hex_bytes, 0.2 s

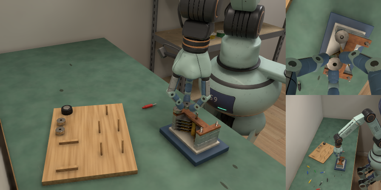R 125 365 569, -1 100 0, 95 0 33, 18, tips 0 -16 146, 16 9 146, -14 9 146. Base. Camera 497, 2 52 86, 100 -3 0

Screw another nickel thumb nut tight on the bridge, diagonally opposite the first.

6A99D380A8017FE31AFA0800800800800800800800800800800800800
